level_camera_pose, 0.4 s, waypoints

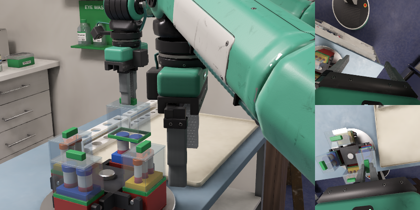R -70 264 958, 0 100 0, 48 0 88, 13. L 31 221 519, 0 100 0, -20 0 -98, 110. Base. Camera 1354, -1 28 96, 100 2 0
R482566489500600500548500588013 L508555380500600500480500402110 B500500500

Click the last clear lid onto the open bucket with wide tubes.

R482574490500600501548499588000
